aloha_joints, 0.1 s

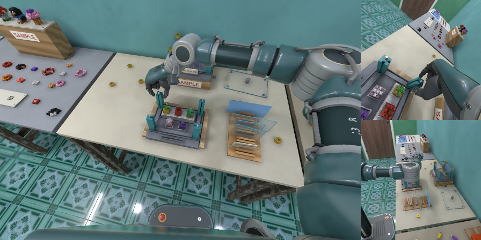R joints 90 24 -97 91 100 -47 -17, 530 101 97, 0 1 -100, 18 98 1, 19, tips 15 24 124, 16 70 126, 6 44 71, -10 40 64, -21 40 56. Torso joints 613. Base. Head 2 57. Camera 124 1 541, 55 2 -84, 4 -100 0
[1.571, 0.426, -1.691, 1.591, 1.747, -0.819, -0.305, 0.19, 0.015, 0.024, 0.124, 0.016, 0.070, 0.126, 0.006, 0.044, 0.071, -0.010, 0.040, 0.064, -0.021, 0.040, 0.056, 0.613, 0.000, 0.000, 0.000, 0.038, 0.991]

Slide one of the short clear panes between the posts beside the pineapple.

[1.585, 0.428, -1.678, 1.594, 1.756, -0.836, -0.301, 0.20, 0.015, 0.023, 0.124, 0.015, 0.070, 0.126, 0.006, 0.045, 0.072, -0.010, 0.041, 0.065, -0.021, 0.040, 0.058, 0.613, 0.000, 0.000, 0.000, 0.036, 0.991]
